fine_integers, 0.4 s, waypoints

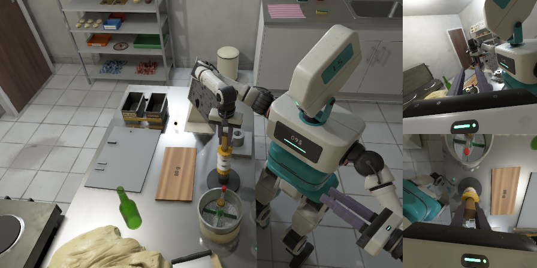R 288 -244 302, 0 0 -100, 53 -85 0, 26. L 361 229 508, -5 -100 -7, -98 6 -18, 32. Base. Camera 895 316 1210, -45 -53 -72, -74 67 -3
28802,-24374,30190,30211,8594,-35,2558,36098,22923,50784,11224,-14160,12637,3172,0,0,0

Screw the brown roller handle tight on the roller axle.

28804,-24374,30190,30621,7001,-36,0,36090,22918,50778,11245,-14154,12654,3172,-2,-5,-4
